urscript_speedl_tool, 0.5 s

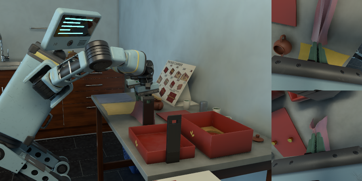R 72 372 1263, 14 99 4, -95 14 -28, 3. L 19 374 1440, 13 99 4, -95 14 -29, 3. Base. Camera 479, 0 22 98, 100 -1 0

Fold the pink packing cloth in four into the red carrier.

speedl(in_tool([0.000, -0.028, -0.039, 0.10, 0.00, 0.00]), a=5) # right
rq_move(253) # right
speedl(in_tool([0.000, -0.028, -0.040, 0.09, 0.01, 0.00]), a=5) # left
rq_move(253) # left
set_base([0.000, 0.000, 0.000])
